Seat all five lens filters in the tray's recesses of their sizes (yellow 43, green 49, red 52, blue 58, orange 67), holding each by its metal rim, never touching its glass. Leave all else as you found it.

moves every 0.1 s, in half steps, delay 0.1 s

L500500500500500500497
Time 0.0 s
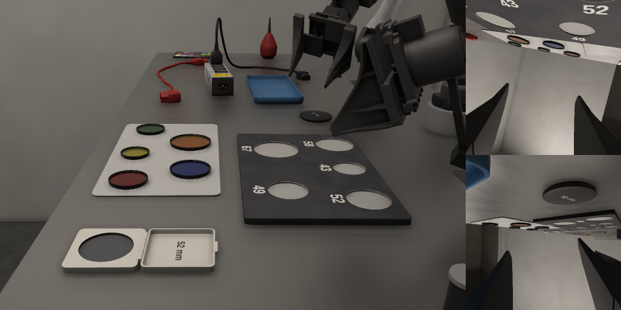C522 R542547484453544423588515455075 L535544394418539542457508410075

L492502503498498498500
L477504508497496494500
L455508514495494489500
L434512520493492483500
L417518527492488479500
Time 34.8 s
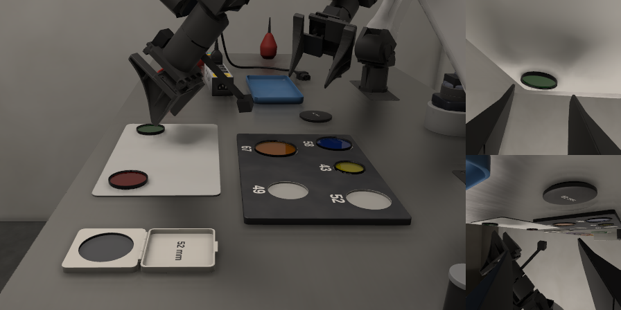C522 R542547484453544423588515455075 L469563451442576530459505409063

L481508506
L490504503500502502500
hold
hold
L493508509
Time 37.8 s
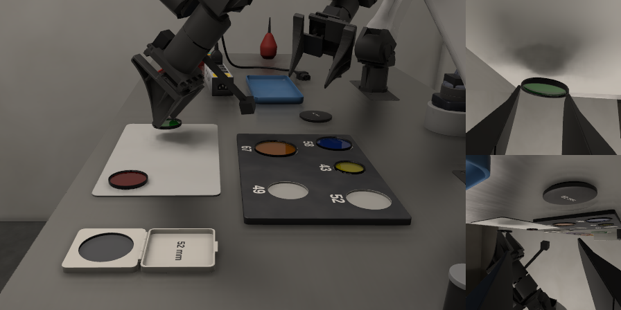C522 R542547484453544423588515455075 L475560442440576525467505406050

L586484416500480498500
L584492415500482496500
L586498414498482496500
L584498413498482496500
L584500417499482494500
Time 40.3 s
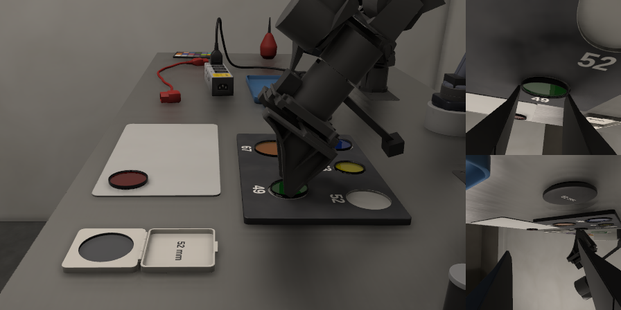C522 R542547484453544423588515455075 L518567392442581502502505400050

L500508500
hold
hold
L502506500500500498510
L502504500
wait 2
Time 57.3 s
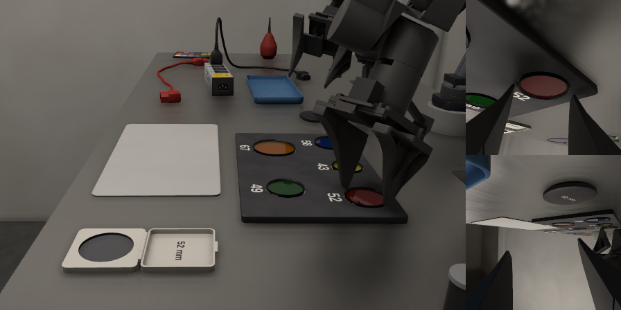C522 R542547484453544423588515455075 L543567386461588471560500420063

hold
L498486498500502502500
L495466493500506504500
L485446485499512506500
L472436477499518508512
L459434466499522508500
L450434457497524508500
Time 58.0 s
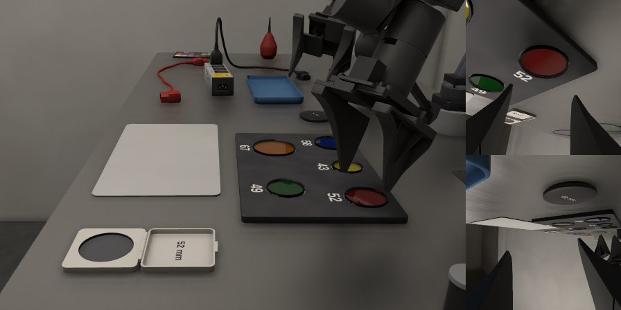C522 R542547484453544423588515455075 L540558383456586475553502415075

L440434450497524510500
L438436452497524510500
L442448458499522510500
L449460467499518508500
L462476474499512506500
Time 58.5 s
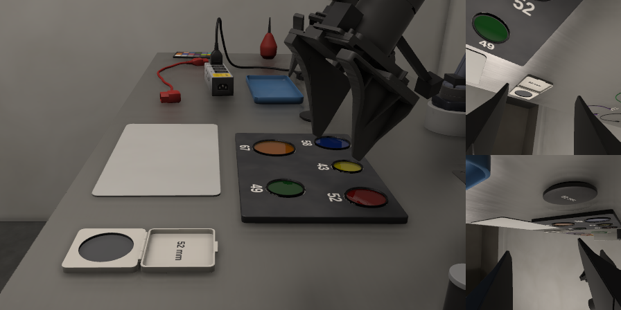C522 R542547484453544423588515455075 L527544373445582483536504407075

L474484482499508506500
L485492489
hold
hold
hold
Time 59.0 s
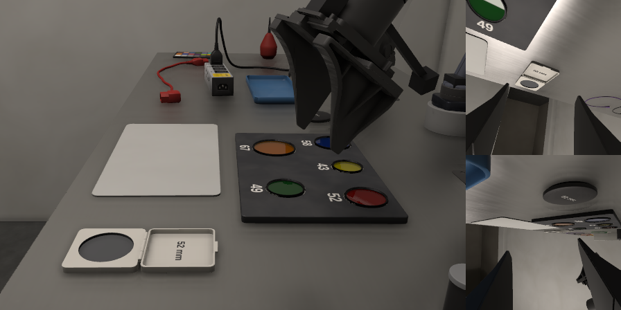C522 R542547484453544423588515455075 L523542370443581485531505405075

hold
hold
hold
hold
hold
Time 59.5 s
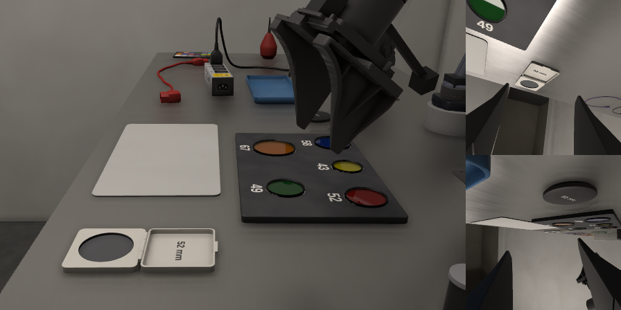C522 R542547484453544423588515455075 L523542370443581485531505405075

hold
hold
hold
hold
hold
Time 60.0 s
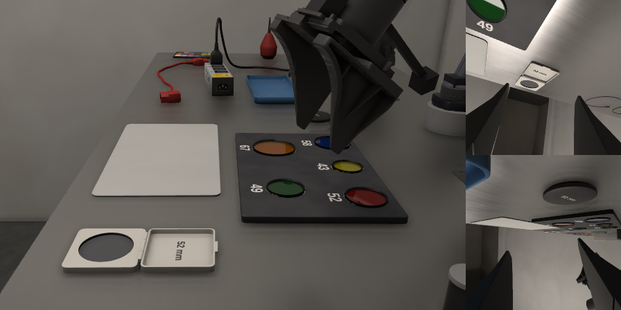C522 R542547484453544423588515455075 L523542370443581485531505405075

done
